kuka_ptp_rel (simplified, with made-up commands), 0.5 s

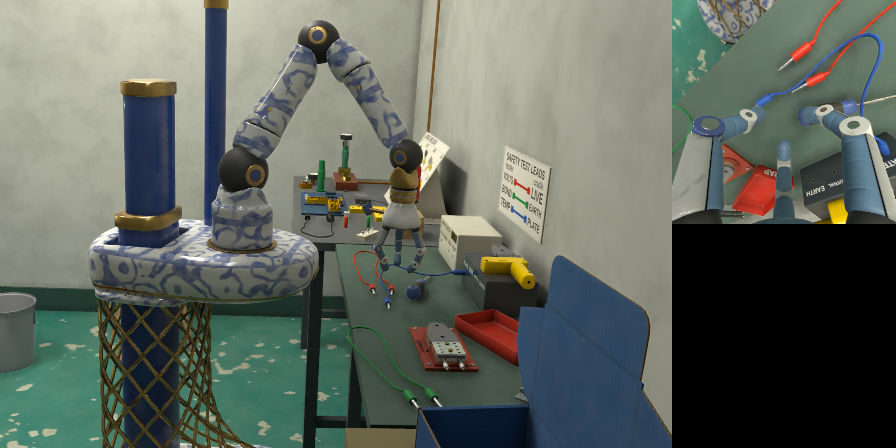R joints -47 27 -44 126 30 38 -55, 416 56 91, 0 0 -100, 80 60 0, 47, tips 0 -32 146, 27 16 146, -27 16 147. Torso joints 528. Base. Camera 518 -1493 573, -16 96 -25, 98 17 5

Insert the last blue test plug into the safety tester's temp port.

PTP_REL {A1 6.26, A2 4.09, A3 3.55, A4 3.89, A5 9.10, A6 -6.16, A7 2.29}
